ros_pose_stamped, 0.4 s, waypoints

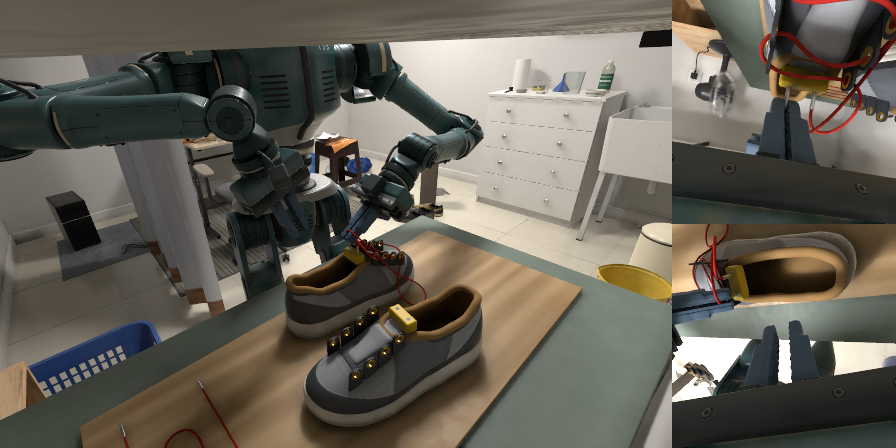R 353 -148 189, -1 36 -93, 16 -92 -35, 12. L 368 -50 146, 4 -81 -59, 100 5 -1, 2. Base. Camera 832 -354 447, -77 46 -45, 53 85 -6
right_pose: {position: {x: 0.3528, y: -0.1475, z: 0.1889}, orientation: {x: -0.980, y: -0.080, z: -0.012, w: 0.180}}
right_gripper: {position: 0.0117}
left_pose: {position: {x: 0.3679, y: -0.0497, z: 0.1457}, orientation: {x: 0.612, y: 0.647, z: -0.314, w: 0.329}}
left_gripper: {position: 0.0024}
base: {forward: 0.0000, left: 0.0000, turn_left: 0.000}

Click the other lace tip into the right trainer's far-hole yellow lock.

right_pose: {position: {x: 0.3533, y: -0.1476, z: 0.1887}, orientation: {x: -0.980, y: -0.080, z: -0.011, w: 0.180}}
left_pose: {position: {x: 0.3689, y: -0.0489, z: 0.1395}, orientation: {x: 0.613, y: 0.651, z: -0.312, w: 0.323}}
left_gripper: {position: 0.0000}
base: {forward: 0.0001, left: 0.0000, turn_left: 0.000}
